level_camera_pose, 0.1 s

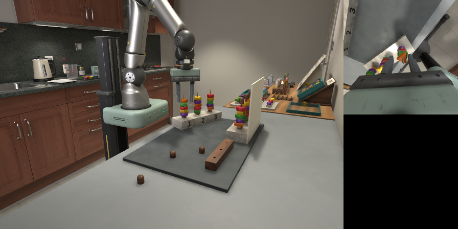R 51 187 862, 0 100 0, -100 0 -10, 40. Base. Camera 314, 0 28 96, 100 2 0
R513547465500600500400500490040 B500500500

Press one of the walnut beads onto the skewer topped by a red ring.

hold
